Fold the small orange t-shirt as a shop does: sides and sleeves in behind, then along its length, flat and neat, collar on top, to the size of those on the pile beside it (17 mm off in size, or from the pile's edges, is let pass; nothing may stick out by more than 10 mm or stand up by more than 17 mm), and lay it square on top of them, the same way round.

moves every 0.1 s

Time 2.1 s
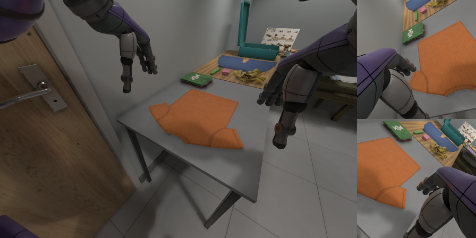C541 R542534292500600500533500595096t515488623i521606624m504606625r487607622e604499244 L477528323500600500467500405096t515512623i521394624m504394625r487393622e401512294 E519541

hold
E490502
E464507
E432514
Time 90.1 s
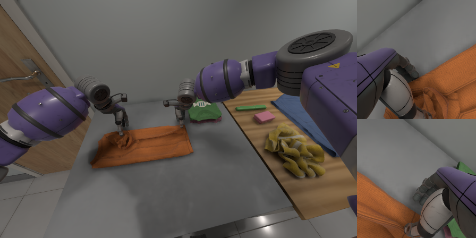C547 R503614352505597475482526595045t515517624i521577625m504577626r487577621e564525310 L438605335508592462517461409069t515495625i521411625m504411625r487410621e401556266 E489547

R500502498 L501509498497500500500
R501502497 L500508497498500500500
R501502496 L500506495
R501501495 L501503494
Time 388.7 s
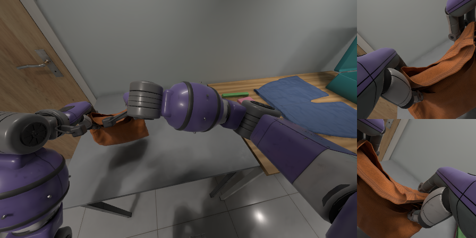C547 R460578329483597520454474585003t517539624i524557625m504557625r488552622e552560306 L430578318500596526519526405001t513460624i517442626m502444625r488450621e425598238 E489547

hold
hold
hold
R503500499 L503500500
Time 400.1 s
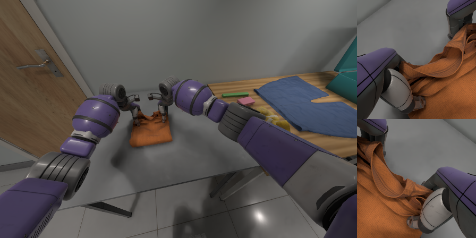C547 R479619361498594467468531590022t515528624i521565625m504565625r488564622e543562305 L448618356515594470505469405020t515471624i522436625m504436625r488437621e430574274 E489547

R499500502506500502500t500495500i500504500m500505500r500506500 L500501502506500501500t500506500i500494500m500494500r500493500
R500500502505500502500t500499500m500503500 L500501502505500501500t500502500i500497500m500497500r500496500
R499501502504500501500t500496500i500505500m500505500r500506500 L500501502504500501500t500505500i500495500m500495500r500494500
R499501502504500501500t500498500i500503500m500503500r500503500 L500501502504500501500t500502500m500497500r500497500
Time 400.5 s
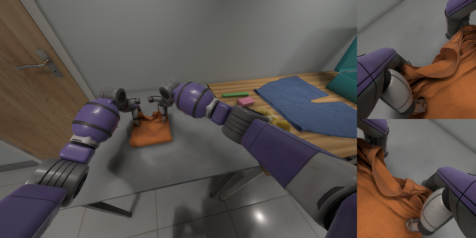C547 R479619363496596474467524592030t515525624i521569625m504569625r488570622e546563304 L448619357514596477505476403029t515476624i521431625m504431625r488430621e429577272 E489547

R499500502504500501500t500495500i500505500m500505500r500505500 L500501502504500501500t500505500i500495500m500495500r500495500
R499500502504500500500t500497500i500502500m500502500r500502500 L500500502504500501500t500503500i500497500m500497500r500498500
R499500502503500500500t500495500i500505500m500505500r500505500 L500500502503500501500t500506500i500495500m500495500r500495500
R499500502502500501500t500497500i500502500m500502500r500502500 L500500503502500500500t500503500i500498500m500498500r500497500
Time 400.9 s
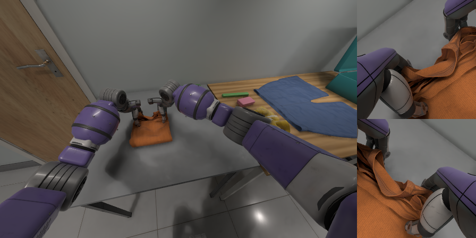C547 R478619364496598479467519593039t515520624i521574625m504574625r488575622e547564304 L448619358512598482506481402039t515480624i521426625m504426625r488426621e429578270 E489547

R500500503502500501500t500494500i500505500m500505500r500505500 L500500503502500500500t500505500i500495500m500495500r500494500
R499500503502500500500t500498500i500502500m500502500r500502500 L500500503502500500500t501502500i500498500m500497500r500498500
R499500502502500500500t500495500i500506500m500506500r500506500 L500500502502500501500t501505500i500494500m500494500r500495500
R499500502503500501500t500498500i500502500m500502500r500502500 L500500502503500501500t500502500i500498500m500498500r500498500
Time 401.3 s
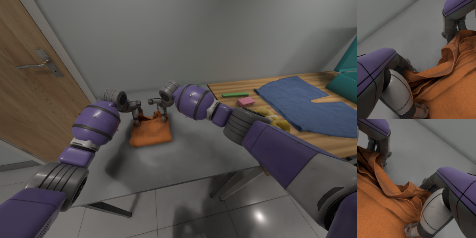C547 R478619365495598482467516593049t514515624i521579625m503579625r488579622e547564304 L448619359512598485506484401049t515485624i521421625m504421625r488421621e429579270 E489547

R499500502503500501500t501494500i500506500m500506500r500506500 L500499503503500500500t500506500i500494500m500495500r500494500
R499500502502500500500t501498500i500502500m501502500r500502500 L500499503502500500500t500503500i500498500m500498500r500498500
R499500502501500500500t500494500i500506500m501506500r500506500 L500500502t500506500i500494500m500494500r500494500
R499500503501500500500t500498500i500502500m500502500r500502500 L500501502501500501500t500502500i500498500m500498500r500498500
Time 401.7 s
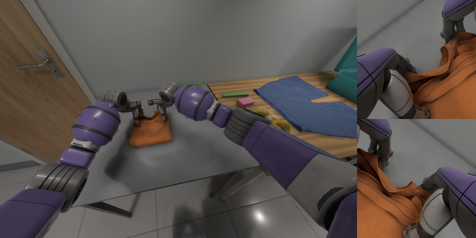C547 R477619366494599485467513594058t515510624i521584625m504584625r488584622e548565303 L448619360511599488506487401059t515490624i521416625m504416625r487416621e429579269 E489547

R499500503501500500500t500494500i500506500m500506500r500506500 L500500503502500501500t500506500i500494500m500494500r500494500
R499500502502500500500t500498500i500502500m500502500r500502500 L500500503502500500500t500502500i500499500m500499500r500499500
R499500502t500494500i500506500m500506500r500506500 L500500503t500506500i500494500m500494500r500494500
R499500503501500501500t500498500i500501500m500502500r500502500 L499500503501500500500t500502500i499498500m500498500r500498500
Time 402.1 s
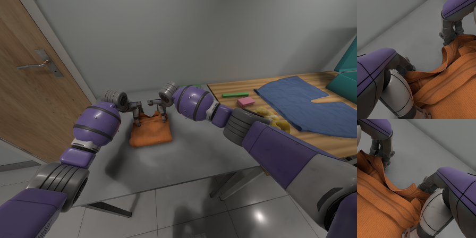C547 R477619367495599487467511594066t515507624i521588626m504588625r488588622e547565303 L448619361511599490506489401066t515493624i522413625m504413625r487412622e429579270 E489547

R499499503501500501500t500493500i500506500m500506500r500506500 L500499503t500506500i499494500m500494500r500494500
R500500502t500497500i500502500m500502500r500502500 L500500502501500500500t500502500i500499500m500498500r500498500
R499500502501500500500t500494500i500506500m500506500r500506500 L500500503501500500500t500506500i500494500m500494500r500494500
R499500503 L499500503501500500500
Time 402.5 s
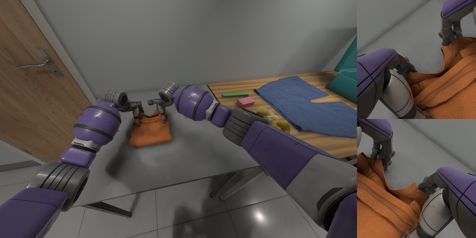C547 R476619368494599488467509594079t515500624i521594626m504594625r487595622e547565303 L448619363511599491506491401078t515500624i521406625m504406625r487406622e429579270 E489547

R499500502501500500500
hold
Rt500499500
R501500500
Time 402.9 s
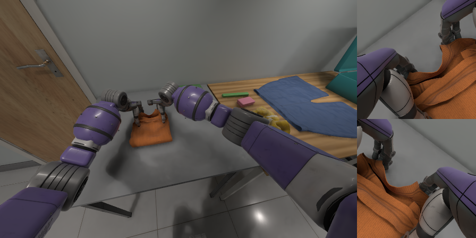C547 R476619369494599489467509594083t515498624i521596626m504596625r487596622e546565303 L448619363511599492506491401082t515502624i521404625m504404625r487404622e429579270 E489547

Re502497502
hold
hold
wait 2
R500499501502500501500t500498500i500502500m500502500r500502500 L501499501502500501500t500502500i500498500m500498500r500498500
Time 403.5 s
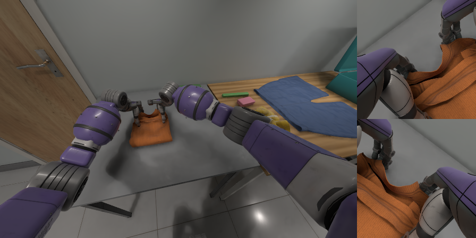C547 R477619369494599489467509594083t515498624i521596626m504596625r487596622e547564304 L448619363511599492506491401082t515502624i521404625m504404625r487404622e429579270 E489547

R499498501504500501500t500497500i500503500m500503500r500503500 L501498501505500501500t500503500
R499497500507500501500i500503500m500503500 L500497501507500501500t500503500i500497500m500497500r500497500
R499497500509500501500 L499497500508500502500
R500496499510500502500 L500496499510500502500
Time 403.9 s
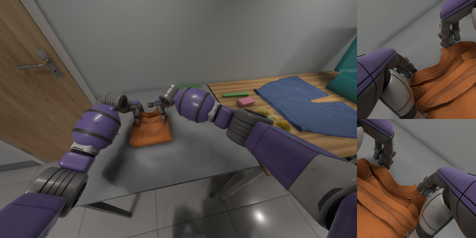C547 R476617369492600498467499594089t515495624i522599626m504599625r487599622e550566303 L448617364509600501506501400089t515505624i521401625m504401625r487401622e428581267 E489547

R501495498510500503500t500501500i499499500m500499500r500499500 L501495497511500502500t500499500i500501500m500501500r500501500
R501495497511500503500t500505501i499498500r500495500 L501495496511500502500
R501496496511500502500t501511502i500495501m500497500 L501496496511500502500t500497500i500503500m500503500r500502500
R501497495510500502500t501520501i500490501m500494500r500496500 L501497496511500502500t500496501i500503501m500501500r500506500
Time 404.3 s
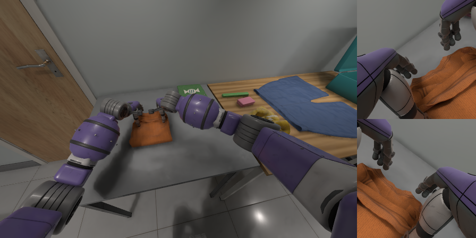C547 R476615369488598514467483593083t515499625i521597626m504598625r487595622e555569301 L448615363506598517506517402086t515504624i521402625m504403625r487402622e426587260 E489547

R501497495509500502500t500499499i500500499m500498500r500499500 L501497495510500502500t501489501i500507501m500503500r500506500
R501498495508500502500t500495498i500500499m500498500 L500498495507500502500t500499500i500501500m500501500r500503500
R501499496506500501500m500499500 L500499496505500501500t500491500i500505500m500503500r500502500
R501500498 Lt500503499i500499499r500499500
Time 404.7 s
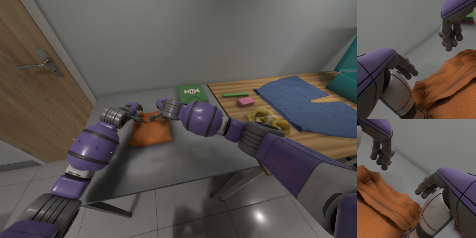C547 R477614367486596526468471590077t515501624i521594625m504594625r487594622e559573298 L448614362503596529505529404076t515497625i521407626m504405625r487407622e425590254 E489547

Rt500499500 Lt500495500i500502500m500503500r500503500
Lt500505500i500498500m500501500r500499500
Lt500503500i500499500
hold
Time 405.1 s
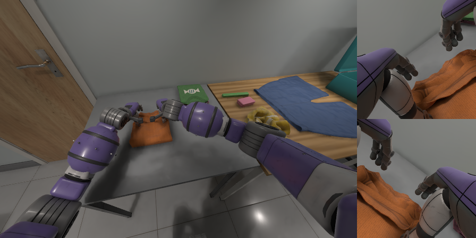C547 R477614367486596526468471590078t515501624i521594625m504594625r487594622e559573298 L448614362503596529505529404076t515498625i521407626m504407625r487407622e425590254 E489547

hold
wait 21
R501501499t500501500i500499500m500499500r500499500 L500501498t500498500i500504500m500504500r500504500
R501502499499500500500t500502500i500498500m500498500r500498500 L499502496t500497500m500505500r500505500
R501502499498500500500t500505500m500499500r500494500 L499502495i500504500m500505500r500505500
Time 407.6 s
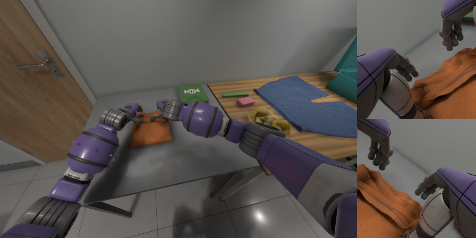C547 R477615367486596525468472590075t515502624i521592625m504592625r488593622e559573298 L448615360503596529505529404071t515497625i521410625m504411625r487411622e425591253 E489547

R500501500498500500500t500503500i500498500m500498500r500499500 L499501496t500495500i500504500m500505500r500505500
R500501500497500499500t500504500i500498500r500495500 L500501497t500497500i500505500m500505500r500505500
R500501500497500499500t500509500i500495500m500496500r500496500 L500502497499500500500t500495500i500505500m500505500r500505500
R500501499496500499500t500502500i500499500m500499500r500498500e499494504 L500502497498500500500t500497500i500505500m500505500r500505500
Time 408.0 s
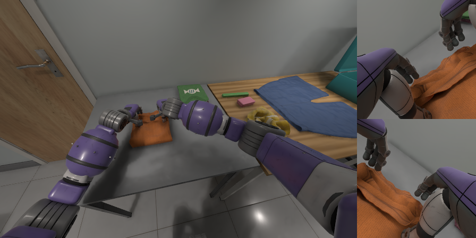C547 R477615367487597521468475591068t516507624i521590625m504590625r488588622e559572298 L448615359503596529505529404062t515493625i521415625m504416625r487416622e424591252 E489547

R500502499496500499500t500506500i500497500m500498500r500497500 L500502497497500500500t500495500i500505500m500505500r500505500
R500502500495500499500t499497500i500499500m500498500r500501500 L500502498495500499500t500497500i500505500m500505500r500505500
R500503501493500499500t500498500i500498500m500497500r500500499 L499502499493500498500t500495500i500505500m500505500r500505500
R500502501491500498500r500501500 L499502500490500498500i500505500
